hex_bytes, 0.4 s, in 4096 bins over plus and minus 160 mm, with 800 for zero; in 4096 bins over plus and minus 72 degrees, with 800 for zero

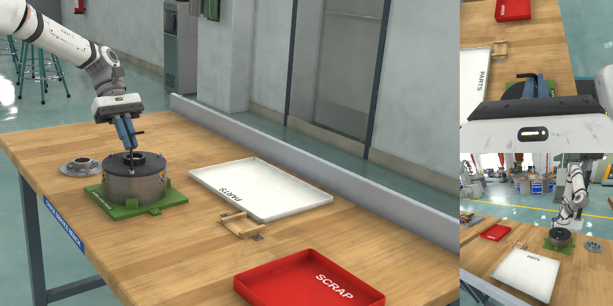R -216 410 1144, 40 72 -57, -82 -1 -58, 6. Camera 580, 1 35 94, 100 -4 0

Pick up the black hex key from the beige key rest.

7EA80180D7CE80683EFFF
